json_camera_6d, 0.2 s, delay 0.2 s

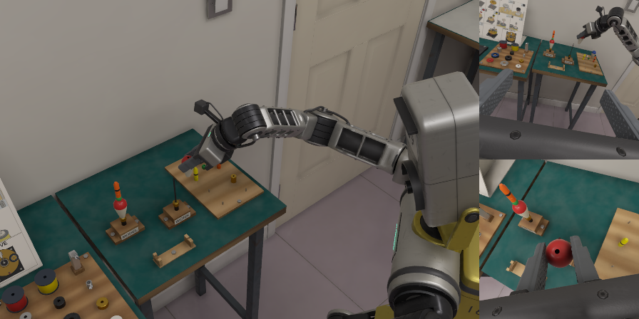R -122 5 1201, -69 41 60, 26 -64 73, 29. L 156 280 707, -61 -34 72, 78 -41 47, 110. Base. Camera 998, 1 -75 -66
{"right": {"position": [-0.122, 0.005, 1.201], "rotation": [-0.681, -0.654, -0.329, 0.258, -0.635, 0.728], "gripper": 0.029}, "left": {"position": [0.156, 0.280, 0.707], "rotation": [-0.132, -0.847, -0.516, 0.784, -0.407, 0.469], "gripper": 0.110}, "base": [0.000, 0.000, 0.000]}

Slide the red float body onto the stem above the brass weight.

{"right": {"position": [-0.160, 0.007, 1.211], "rotation": [-0.715, -0.633, -0.297, 0.259, -0.635, 0.728], "gripper": 0.026}, "left": {"position": [0.156, 0.280, 0.707], "rotation": [-0.132, -0.847, -0.516, 0.784, -0.407, 0.469], "gripper": 0.110}, "base": [0.000, 0.000, 0.000]}
